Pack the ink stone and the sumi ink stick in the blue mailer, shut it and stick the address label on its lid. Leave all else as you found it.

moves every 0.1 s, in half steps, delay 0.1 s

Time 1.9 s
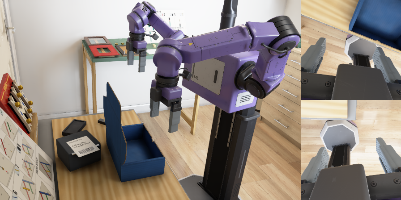C526 R490613568500600500448500585094e498563651 L516614448500600500448500586094e597544464

hold
R500496500 L500496500
R500486500e500486500 L500486500e500486500
R500472500e500472500 L500472500e500472500
R500456500e500456500 L500456500e500456500
R502444501e502446501 L502442501e501448503
R502438501e503442499 L500436500e501444503
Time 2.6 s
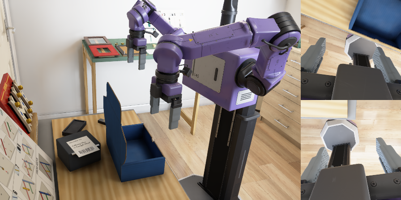C526 R489607568500600500448500585094e498557651 L516609448500600500448500586094e597538465

R500436500e503442499 L500436500e501444503
R500440500e501444498 L500442500e500446500
R500444500e500446500 L500444500e500446500
R500446500e500446500 L500446500e500446500
R500450500e500448500 L500450500e500446500
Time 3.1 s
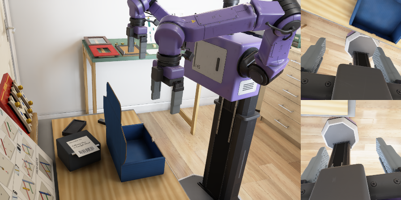C526 R490595568500600500448500585094e498545651 L516596448500600500448500586094e597527465

R500450500e500448500 L500450500e500446500
R500448500e500446500 L500448500e500446500
R500444500e500446500 L500446500e500446500
R500446500e500446500 L500446500e500446500
R500446500e500446500 L502446501e500446500
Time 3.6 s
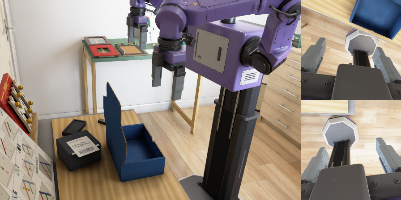C526 R490584568500600500448500585094e498534651 L516585448500600500448500586094e597516465

R500448500e500448500 L502448501e500446500
R500456500e497452501 L500456500e499448497
R500468500e496462503 L500468500e500458496
hold
hold
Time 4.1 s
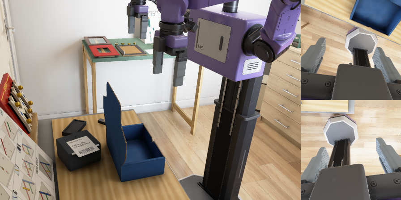C526 R490574568500600500448500585094e498524651 L516576448500600500448500586094e597506464

hold
hold
B500500502
B502500513
B504500531
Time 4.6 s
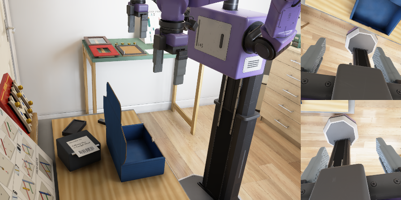C526 R489574566500600500447500585094e497524650 L518575447500600500447500585094e598506464

L502500497 B506500549
L502502492 B507500560
R502498492 B508500563
L504500497 B508500560
B507500549
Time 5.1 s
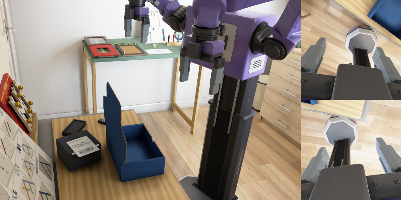C526 R490574541500600500431500572094e480524625 L542576430500600500431500572094e617506465

R500500504 B504500533
B502500514
R498500508 L495498504
L495498504
hold
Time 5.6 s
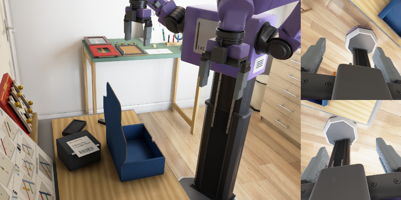C526 R491574535500600500426500568094e475524618 L549576427500600500427500568094e623506466

hold
hold
hold
hold
hold
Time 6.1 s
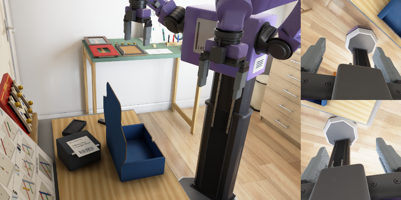C526 R491574535500600500427500568094e475524618 L549576427500600500427500568094e622506466

R488514498500498500500
R475530491500494500500
R453560482500488500500
R431584475500482500496
R414606470500478500500
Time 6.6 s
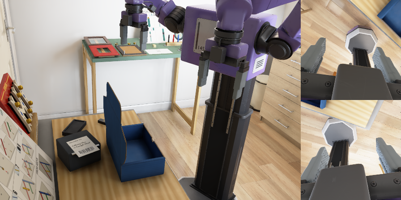C526 R484582533500600500423500564090e473528616 L549576427500600500427500568094e622506466

R406616468500476500496e466556471
R404620467499476502500e468558468
R405620465499476502497e470556463
R405622465499476502500e474552456
R402622466499476502496e477550455
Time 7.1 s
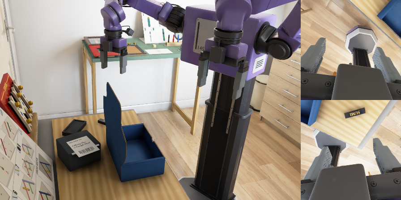C526 R465607526501600501413500550083e466539608 L549576427500600500427500568094e622506466

R401622465497474501500e480552450
R401620465497474501500e483552445
R402620466499474502500e486554435
R402620466498476503500e489560430
R405618465498476503500e495564428
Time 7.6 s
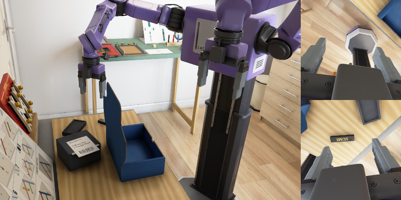C526 R444632519501600501406501533079e463550596 L549576427500600500427500568094e622506466

R410612468498478503500e498570426
R428590473497482501500
R448564482497486501500
R470536488
hold
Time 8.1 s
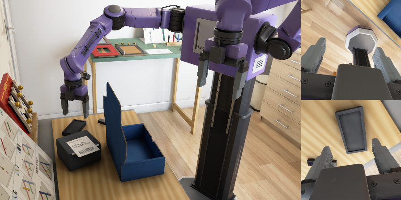C526 R430650514501600500402501521079e463561584 L549576427500600500427500568094e622506466

hold
hold
hold
hold
R498506499
R498514499
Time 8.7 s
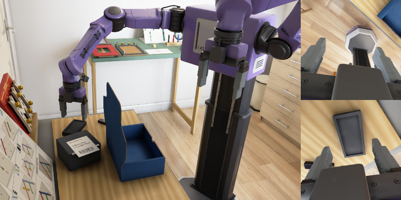C526 R430650513500600500402500521079e463562583 L549576427500600500427500568094e622506466

R500530500
R500544500
R499554502
R497556501
R500548500
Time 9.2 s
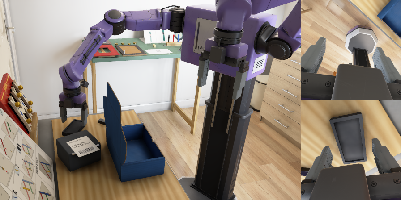C526 R430659513500600500402500521079e464566580 L549576427500600500427500568094e622506466

R500536500
hold
R500510500
hold
hold
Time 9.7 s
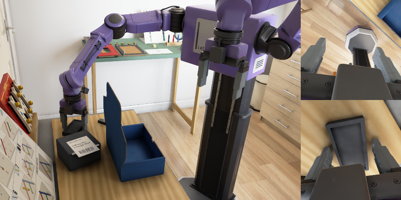C526 R430664513500600500402500521079e465569578 L549576427500600500427500568094e622506466

hold
R500498500500500500460
R500498500500500500460
R500498500500500500460
R500500500500500500490
R500498500500500500490
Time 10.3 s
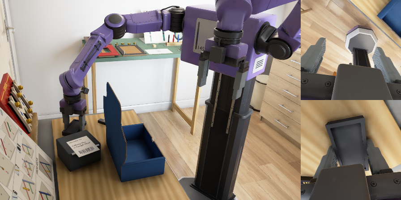C526 R430664513500600500402500521058e465569578 L549576427500600500427500568094e622506466

R502490501500500500490
R505480503500502500500e495494513
R520460509500506500500
R540446518500514500500
R570434530500524500500
R597432539500534500500
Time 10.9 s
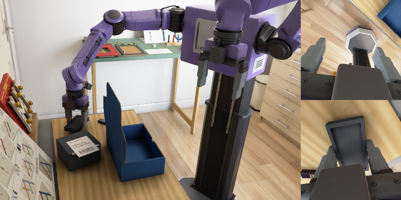C526 R435656516500600500404500527058e463562585 L549576427500600500427500568094e622506466

R617436536501542498500e495440566
R628442526501546498500e500448553
R631450507501550498500e502460524
R631456487501554498500
R627466462501554498500
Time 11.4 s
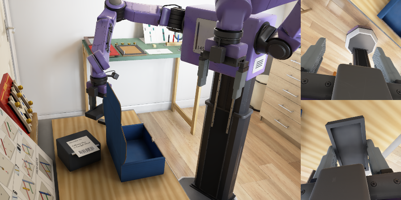C526 R460645520499600499418500557058e463552595 L549575428500600500427500568094e622506466

R621476440501554498500
R610484415501552498500e520474399
R598492399500548500500e529486383
R585496382500544500500e538498375
R573500371498540499500e549508369
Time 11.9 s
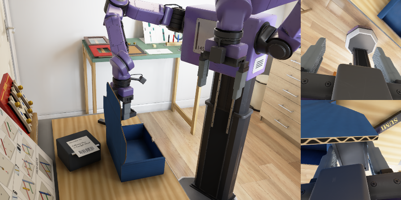C526 R482642502500600501444499583058e467546574 L549576427500600500427500568094e622506466

R561500362498536499500e557516374
R554500359498530499500e566526379
R545498360497524501500e572536384
R539496366497520501500
R529494392497514501500
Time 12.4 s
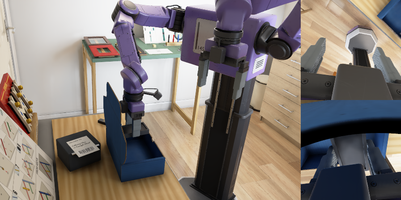C526 R493642474500600501463499593058e481552549 L549576427500600500427500568094e622506466

R519494421
R508494457497504501500
hold
hold
R500498500
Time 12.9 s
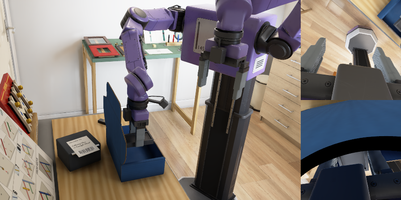C526 R495642464500600500467500594058e488555541 L549576427500600500427500568094e622506466

hold
hold
R500506500
R500516500
R500538500
R500556500
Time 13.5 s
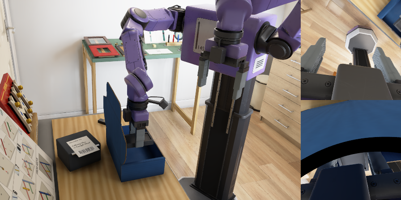C526 R496643463500600500467500594058e488557541 L549576427500600500427500568094e622506466

R498572499e513550489
R500580500e513558489
R500574500
R502562501
R499542502
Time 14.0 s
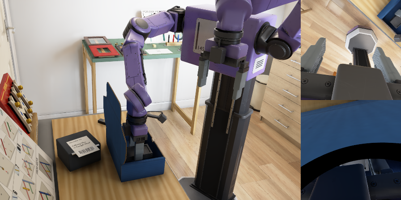C526 R495658463500600500467500594058e491567539 L549576427500600500427500568094e622506466

R499526502
hold
hold
hold
hold
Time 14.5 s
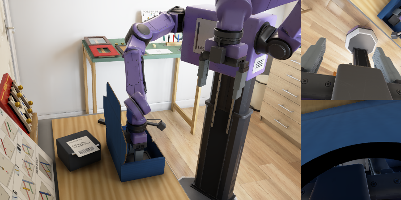C526 R495663463500600500467500594058e492569538 L549576427500600500427500568094e622506466

R502500501500500500515
hold
hold
hold
R500494500
R500482500
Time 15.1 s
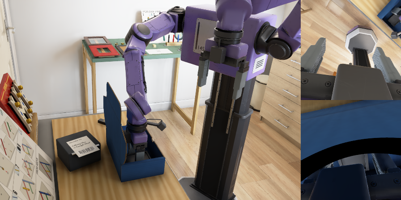C526 R495663463500600500467500594073e492569538 L549576427500600500427500568094e622506466

R499460506500502500500
R496436516500506500500
R491420541500514500497e451426539
R484416569500526500500e436412560
R476426599501534498492e430408580
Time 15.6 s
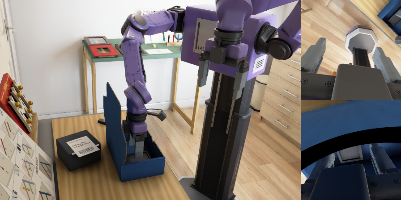C526 R494651469499600499473501596070e485558544 L549576427500600500427500568094e622506466

R471442621501540498500e432412592
R466460634501542498493e439422601
R461476639501544498500e445436607
R454488639503544499492e453450609
R446500637503544499500e459464610
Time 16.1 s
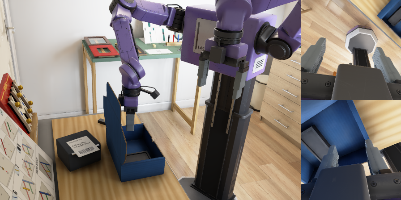C526 R487642495499600499503501600047e472542565 L549576427500600500427500568094e622506466

R437510632503544499495e464478608
R429520625501544498500e469488609
R420528613501544498500e475502598
R412536600501544498500e480512585
R417534575503540499500e484518565
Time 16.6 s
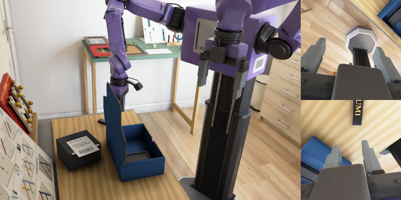C526 R472646520500600499534501594042e466540586 L549576428500600500427500568094e622506466

R432528551502530501500
R456520530502520501500
hold
hold
R497500501
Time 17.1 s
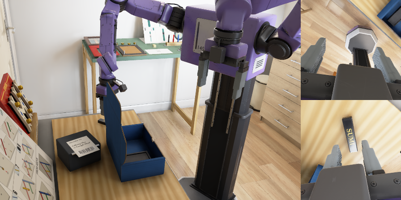C526 R462650527500600500547500588042e465542592 L549576427500600500427500568094e622506466

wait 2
R500506500
R500516500
R500530500
R500544500500498500500
R500554500
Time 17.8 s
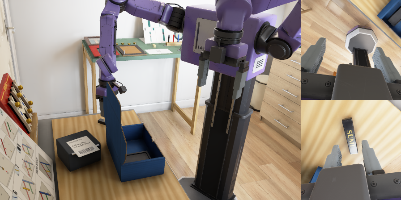C526 R462653527500600500547500588042e464544590 L549576427500600500427500568094e622506466

R500556500e496532479
R500548500
R502536501
R502520501
hold
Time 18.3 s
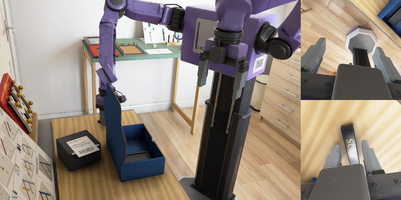C526 R462663527500600500546500589042e464549586 L549576427500600500427500568094e622506466

hold
hold
R500500500500500500460
R500500500500500500460
R500500500500500500463
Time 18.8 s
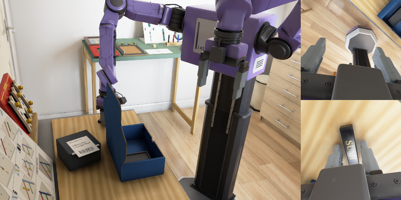C526 R462664527500600500546500589021e464549586 L549576427500600500427500568094e622506466

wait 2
R500492500
R503482499
R512462495500494500500
R525446489500486500500e504472514
R542430475500474500500
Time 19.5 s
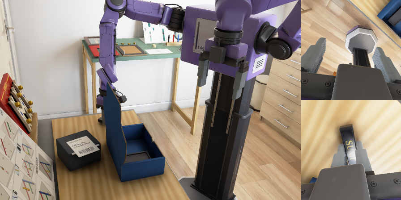C526 R463660526500600500545500589021e464546587 L549576427500600500427500568094e622506466

R559426460500462500500
R569428438500454500500
R571438423500448500500e517480445
R566450407500448500500e519494430
R559464395501448498500e521504422
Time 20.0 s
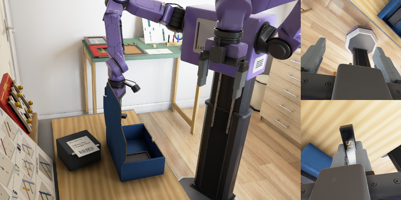C526 R475646515499600500517500599021e467540580 L549576427500600500427500568094e622506466

R555476386500448500500e526516409
R549484381500448500500e531522408
R546490381498452499500e534530411
R540496389498456499500e536536415
R529500411498466499500e532534431
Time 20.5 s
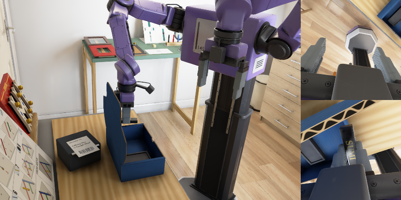C526 R486642492500600501481499598021e474545561 L549576427500600500427500568094e622506466

R519502437498476499500e525526452
R510500466e514514476
Re506506490
hold
R500500500
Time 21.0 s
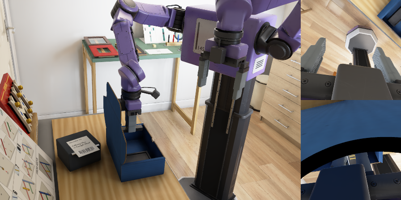C526 R489642481500600500467500594021e477548555 L549576427500600500427500568094e622506466

hold
hold
R500508500
R498518499
R498538499
R498556499
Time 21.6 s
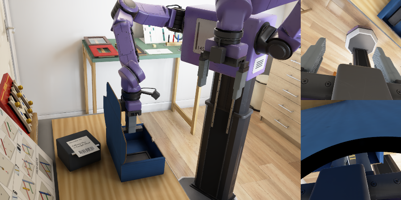C526 R489644481500600500467500595021e477549554 L549576427500600500427500568094e622506466

R498574499499498502500e504546484
R500582500e504556484
R500576500
R500562500
R500544500
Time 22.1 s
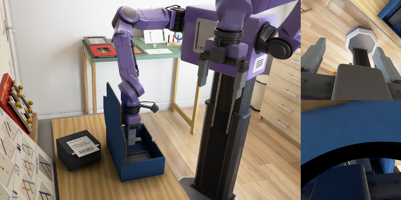C526 R489658481500600500467500594021e478559551 L549576427500600500427500568094e622506466

R500528500500500500500
hold
hold
hold
R499500502500500500516
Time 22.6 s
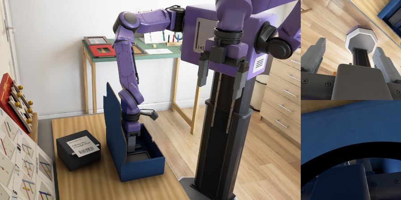C526 R489663481500600500467500594021e479561550 L549576427500600500427500568094e622506466

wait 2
R500500500
hold
R500492500
R499484502499500502500
R491474508497500510500
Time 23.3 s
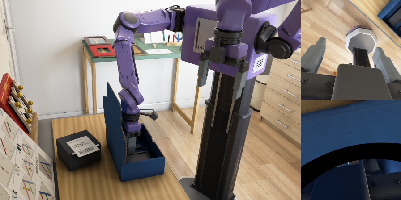C526 R489663481500600500467500594037e479560550 L549576427500600500427500568094e622506466

R483470518493500517500
R473472531492500523500
R467480546491500525500e485452526
R465490558494500519500
R466496573
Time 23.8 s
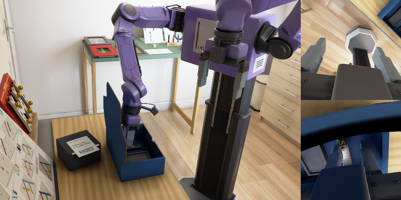C526 R484658486487599495467500594037e476551555 L549576427500600500427500568094e622506466

R466498584
R467500596e465472570
R465500602e465480574
R465500602e467482580
R466500598e471484580
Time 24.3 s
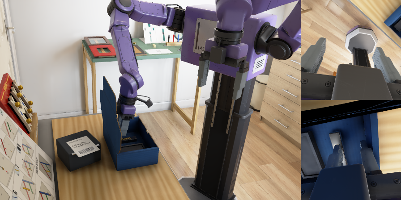C526 R477657504484598494466500594036e470545569 L549576427500600500427500568094e622506466

R469502592e477490574
R474502575e483492564
R482500552
R491500529
hold
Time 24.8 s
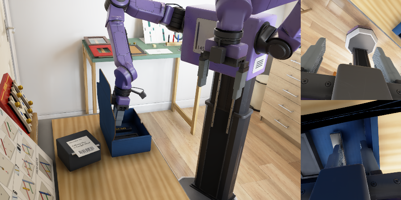C526 R472657520484598494466500594037e466543581 L549576427500600500427500568094e622506466

hold
hold
hold
hold
R501492498
R503480495
